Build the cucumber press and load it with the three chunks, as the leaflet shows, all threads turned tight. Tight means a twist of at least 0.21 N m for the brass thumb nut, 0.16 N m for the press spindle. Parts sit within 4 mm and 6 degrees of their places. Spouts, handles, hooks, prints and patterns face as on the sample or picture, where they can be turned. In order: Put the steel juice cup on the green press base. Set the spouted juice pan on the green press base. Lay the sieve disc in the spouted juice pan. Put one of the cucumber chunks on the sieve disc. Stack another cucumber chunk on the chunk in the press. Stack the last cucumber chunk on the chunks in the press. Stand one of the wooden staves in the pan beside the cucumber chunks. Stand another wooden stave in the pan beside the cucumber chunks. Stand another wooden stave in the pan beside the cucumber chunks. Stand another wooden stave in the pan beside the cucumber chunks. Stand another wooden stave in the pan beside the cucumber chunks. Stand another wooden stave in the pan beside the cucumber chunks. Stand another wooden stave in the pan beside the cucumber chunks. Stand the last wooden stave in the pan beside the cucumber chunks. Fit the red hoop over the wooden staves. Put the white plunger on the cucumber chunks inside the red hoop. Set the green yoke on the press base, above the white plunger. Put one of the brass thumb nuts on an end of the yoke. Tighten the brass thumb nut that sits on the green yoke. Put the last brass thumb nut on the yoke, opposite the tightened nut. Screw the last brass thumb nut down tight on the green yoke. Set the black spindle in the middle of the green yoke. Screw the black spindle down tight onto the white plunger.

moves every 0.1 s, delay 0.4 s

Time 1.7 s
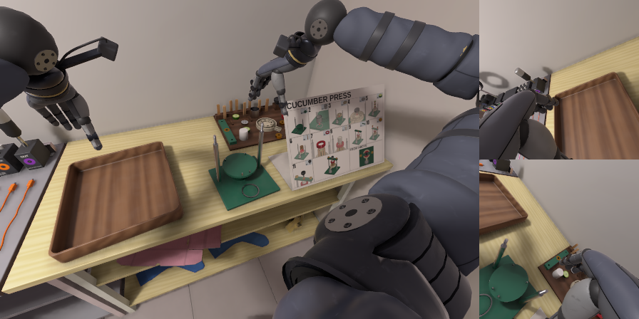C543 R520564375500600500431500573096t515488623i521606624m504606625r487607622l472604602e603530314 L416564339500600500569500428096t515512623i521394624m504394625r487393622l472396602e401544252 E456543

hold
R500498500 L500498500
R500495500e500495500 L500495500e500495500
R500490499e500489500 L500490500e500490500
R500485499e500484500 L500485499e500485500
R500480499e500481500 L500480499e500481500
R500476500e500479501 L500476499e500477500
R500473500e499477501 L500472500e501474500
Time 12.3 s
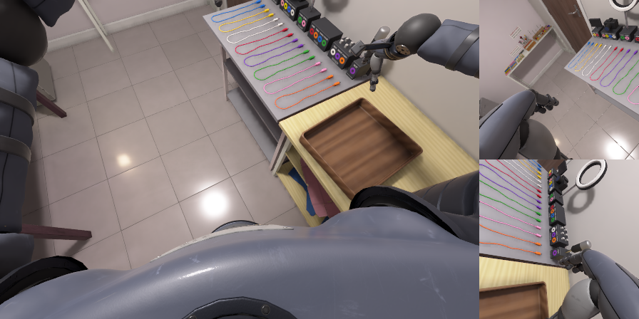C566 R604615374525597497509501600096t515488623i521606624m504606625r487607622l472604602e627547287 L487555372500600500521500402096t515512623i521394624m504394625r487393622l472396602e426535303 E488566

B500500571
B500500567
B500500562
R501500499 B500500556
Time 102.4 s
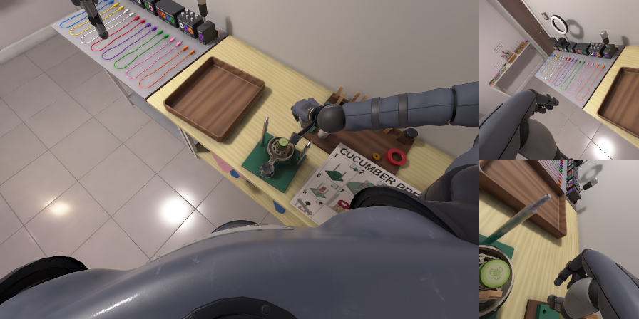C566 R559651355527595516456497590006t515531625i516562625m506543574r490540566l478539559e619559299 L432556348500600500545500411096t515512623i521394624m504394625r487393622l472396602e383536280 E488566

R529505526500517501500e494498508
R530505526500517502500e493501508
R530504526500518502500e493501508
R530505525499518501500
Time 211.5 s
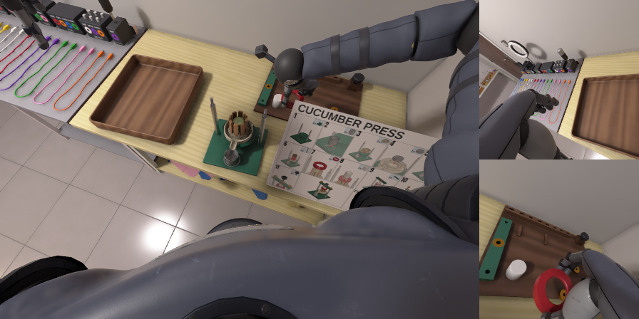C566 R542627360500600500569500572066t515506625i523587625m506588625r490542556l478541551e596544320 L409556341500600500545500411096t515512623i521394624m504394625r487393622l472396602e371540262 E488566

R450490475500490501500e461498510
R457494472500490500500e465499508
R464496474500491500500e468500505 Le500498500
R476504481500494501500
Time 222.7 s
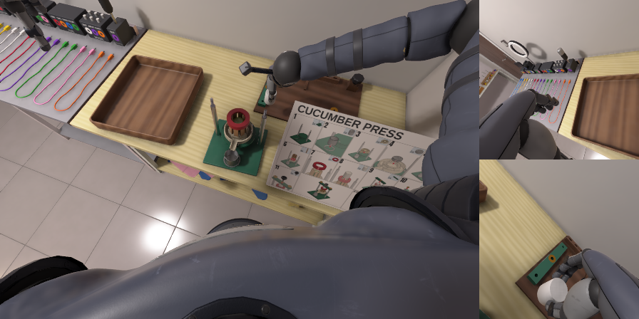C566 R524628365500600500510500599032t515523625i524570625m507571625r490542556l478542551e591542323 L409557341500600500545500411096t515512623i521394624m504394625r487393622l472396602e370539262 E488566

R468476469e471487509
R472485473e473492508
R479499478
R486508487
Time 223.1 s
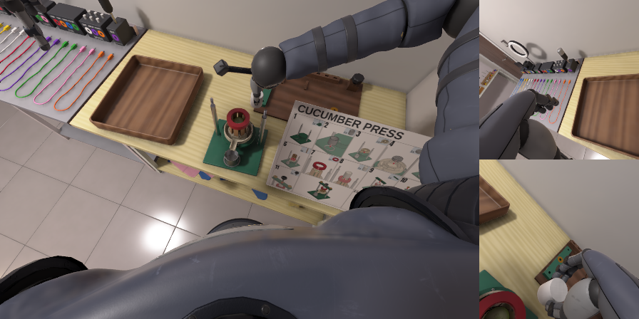C566 R511615351500600500510500599032t515523625i524570625m507571625r490542556l478542551e582536326 L409556341500600500545500411096t515512623i521394624m504394625r487393622l472396602e370539262 E488566

R494513494
R499512498
hold
hold
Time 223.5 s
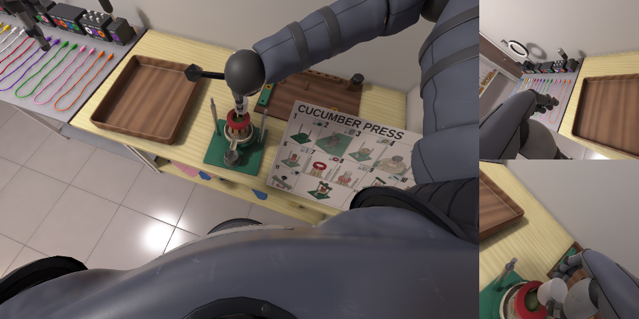C566 R501611342500600500510500599032t515523625i524570625m507571625r490542556l478542551e574535329 L409557341500600500545500411096t515512623i521394624m504394625r487393622l472396602e371539262 E488566

hold
R501501501
R502503501
R502504501
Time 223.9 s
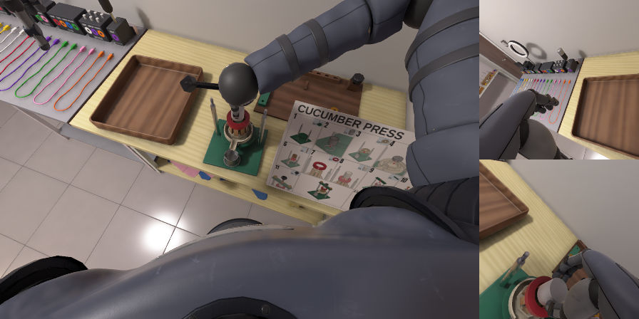C566 R499615340500600500510500599032t515523625i524570625m507571625r490542556l478542551e571538329 L409556341500600500545500411096t515512623i521394624m504394625r487393622l472396602e370539262 E488566

R501504500
R500505500
R499506500
R499506500
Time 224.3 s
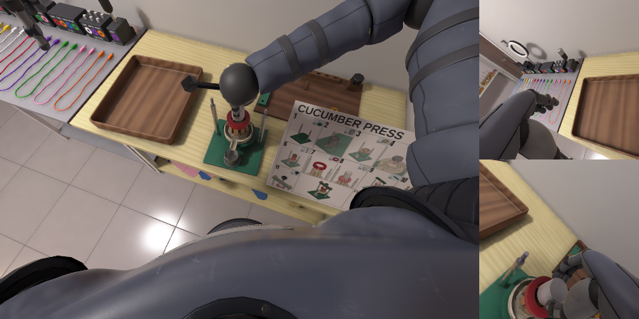C566 R499616340500600500510500599032t515523625i524570625m507571625r490542556l478542551e571538329 L409556341500600500545500411096t515512623i521394624m504394625r487393622l472396602e371539262 E488566

R500505500
R501505499
R501505499
hold
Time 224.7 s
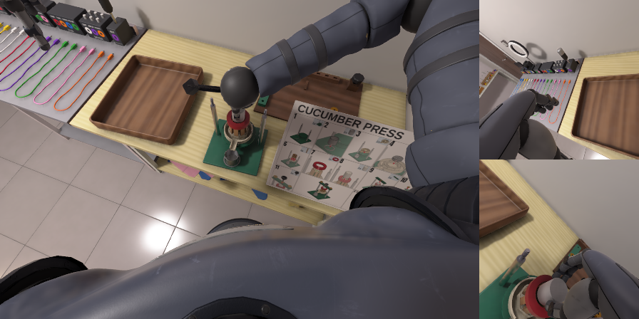C566 R499618340500600500510500599032t515523625i524570625m507571625r490542556l478542551e571540330 L409556341500600500545500411096t515512623i521394624m504394625r487393622l472396602e371539262 E488566

hold
hold
R500502500
R500504500
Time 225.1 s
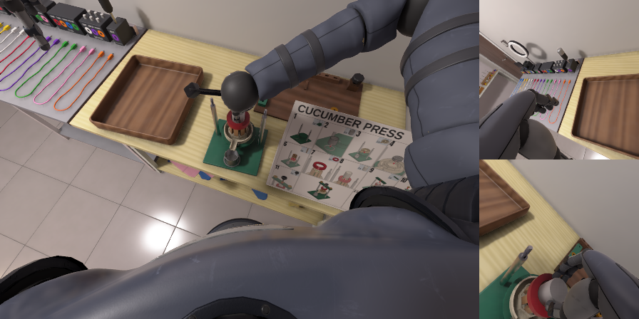C566 R499620340500600500510500599032t515523625i524570625m507571625r490542556l478542551e570541330 L409556341500600500545500411096t515512623i521394624m504394625r487393622l472396602e370539262 E488566

R500505500
R500505500t502511498i499494499m499494498r500501500e496500500
Rt500504500i500498500m500498500
Rt500499500i500501500m500501500r500499500
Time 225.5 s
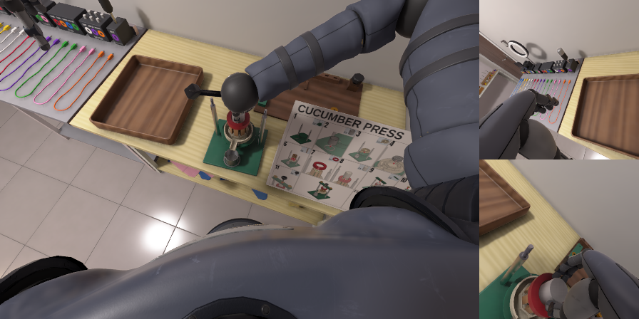C566 R499621340500600500510500599032t515523625i524570625m507571625r490542556l478542551e570542330 L409556341500600500545500411096t515512623i521394624m504394625r487393622l472396602e371539262 E488566

Rt500498500i500502500m501502500r500499500
Rt500497500i500503500m500504500
Rt500496500i500504500m500504500
Rt500495500i500506500m500505500r500499504l500498504
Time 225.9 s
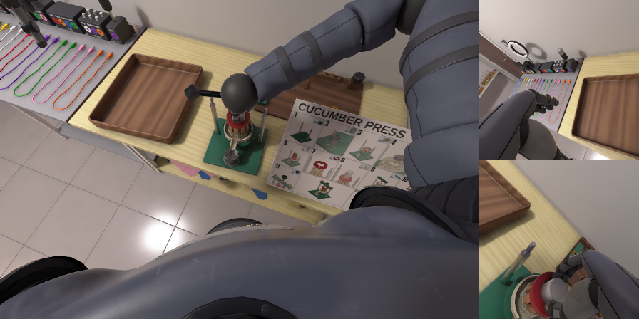C566 R499621340500600500510500599035t516521625i524570626m506571626r490542556l478542551e570540330 L409555341500600500545500411096t515512623i521394624m504394625r487393622l472396602e371538263 E488566

Rl500499503
R500500500t500498500r500499507l501498505
Rl501500503
Rr500500504l500500503
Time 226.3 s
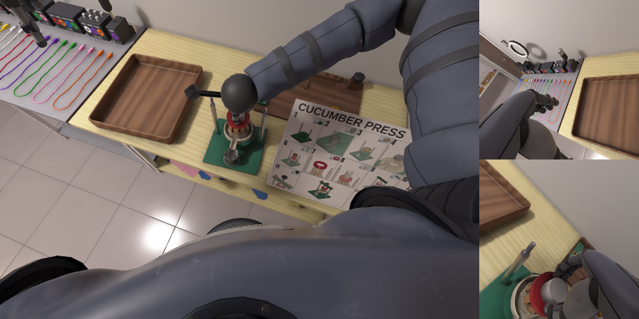C566 R499621340500600500510500599042t515518625i524574626m506575625r490541556l478542551e570540330 L409555341500600500545500411096t515512623i521394624m504394625r487393622l472396602e371538263 E488566

Rr500500502l500500502
Rt500501500r500500502
hold
Rl501500501
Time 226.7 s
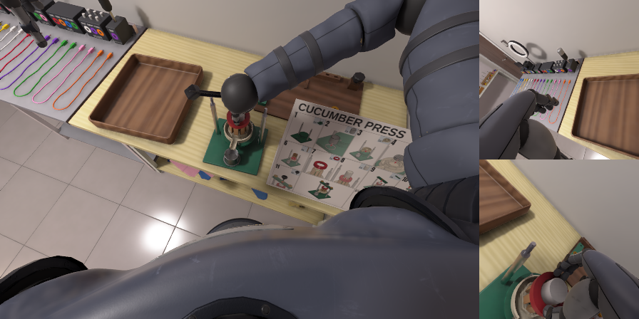C566 R499621340500600500510500599048t515515625i524578626m507578625r490540564l479540557e570540330 L409555341500600500545500411096t515512623i521394624m504394625r487393622l472396602e371538263 E488566

R500499500
R500493500
R500486500t500502500i500499500m500499500l500499501
R500478500t500506499i500497499m500497499r500500499l500499500
R501473500500499500500t500501500i500498500m500498500r500501500
R503478505500498499500r500501500
R506486512500497499500r500500501l500500501e512489496
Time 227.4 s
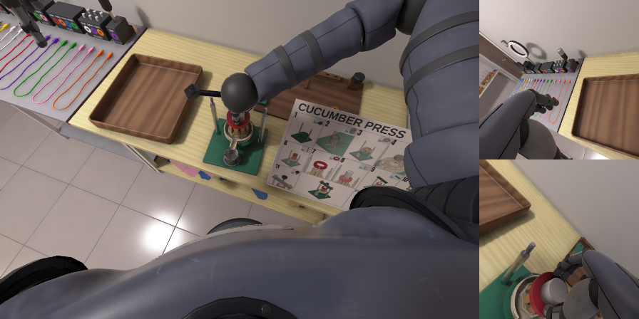C566 R499619340500600500510500599047t515516625i524578626m507578625r490540566l479540559e570539330 L409555341500600500545500411096t515512623i521394624m504394625r487393622l472396602e371538262 E488566

R512499523500494499500t500499500e518494494
R517510533500491499500e524500493
R521518540500489498500
R523522543500488498500
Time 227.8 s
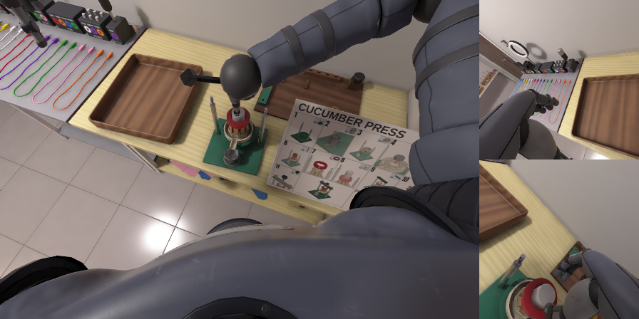C566 R500610342500600500508500600043t515518625i524576626m507576625r490541566l479539559e574534328 L409555341500600500545500411096t515512623i521394624m504394625r487393622l472396602e371538263 E488566

R523524542500486498500
R521523540501485498500e515508495
R518520535501484499500
R515517530501483499500
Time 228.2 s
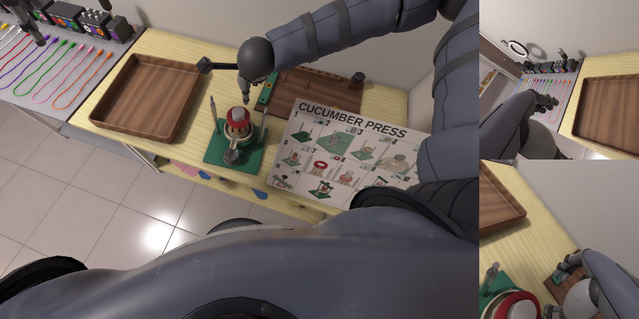C566 R507614356503600500495500600044t515517625i524576626m507576625r490540567l478539560e584535325 L409554341500600500545500411096t515512623i521394624m504394625r487393622l472396602e371538263 E488566

R513515524501482499500
R511512520501482499500
R510511518501482500500e506510498
R510510518501482500500e506513498
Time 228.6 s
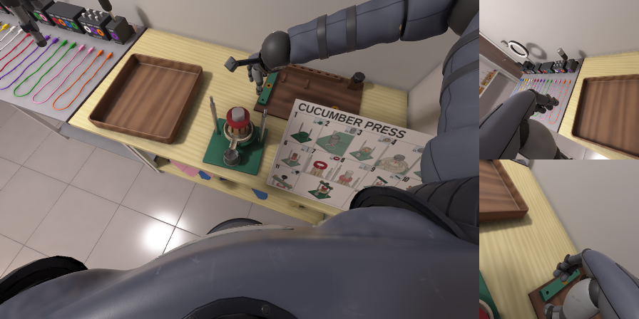C566 R516624372505600501472500596044t515517625i524576626m507576625r490540567l478539560e589539323 L409555341500600500545500411096t515512623i521394624m504394625r487393622l472396602e371538263 E488566

R510511518501482499500e503512499
R510510518501482499500e499511501
R509509518501482499500e499513501
R509509518501482499500
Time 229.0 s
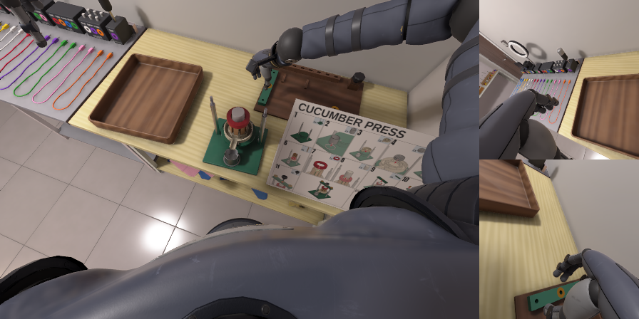C566 R520629380506600503451500587044t515517625i524576626m507576625r490540567l478539560e591541323 L409555341500600500545500411096t515512623i521394624m504394625r487393622l472396602e371538262 E488566

R510510518501482499500
R510510518501482500500
R510513518501482500500
R509516517501482500500
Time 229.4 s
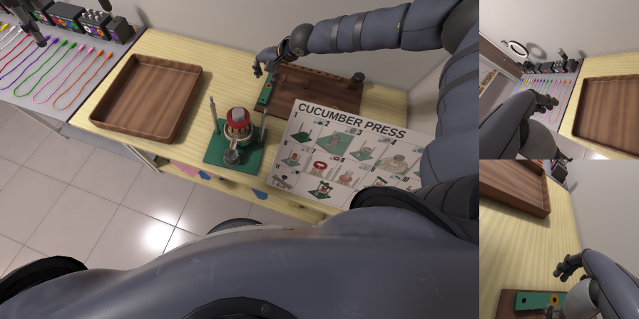C566 R525633389506600506428500569044t515517625i524576626m507576625r490540567l478539560e591548323 L409555341500600500545500411096t515512623i521394624m504394625r487393622l472396602e371538262 E488566

R507522514501484500500
R505527510501488500500
R504525506501493499500
R502519503
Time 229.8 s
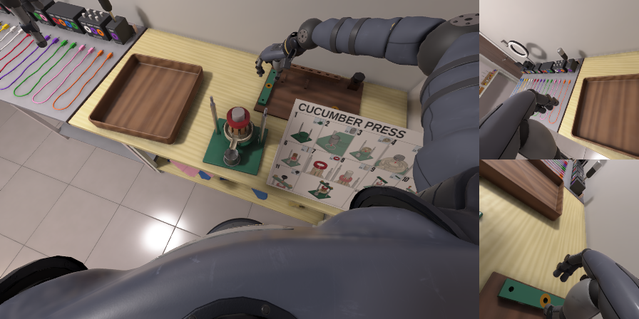C566 R529638397505600508413500549044t515517625i524576626m507576625r490540567l478539560e588561323 L409555341500600500545500411096t515512623i521394624m504394625r487393622l472396602e371538263 E488566

R501510501501499500500
hold
R500499500
hold
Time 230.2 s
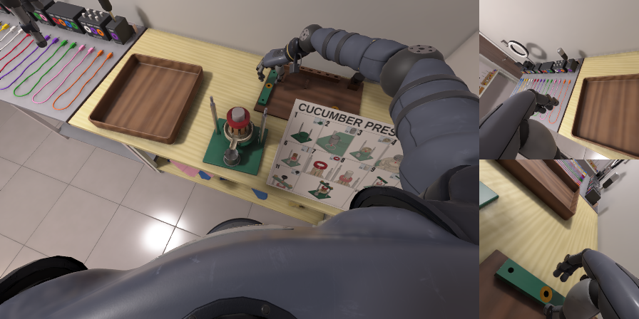C566 R531648401504600509407500535044t515517625i524576626m507576625r490540567l478539560e580571323 L409555341500600500545500411096t515512623i521394624m504394625r487393622l472396602e371538262 E488566

R500500500
R500504500
R501510500
R500513499
